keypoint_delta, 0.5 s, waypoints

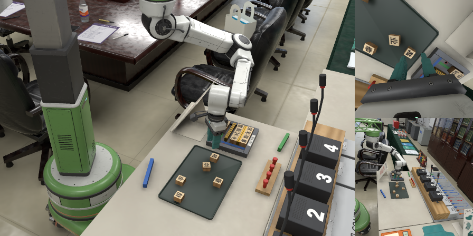R 169 948 1092, 0 100 0, -32 0 95, 39. Base. Camera 1042, 2 61 80, 100 -3 0

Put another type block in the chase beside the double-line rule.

R475525436482499496517500502 B500500500
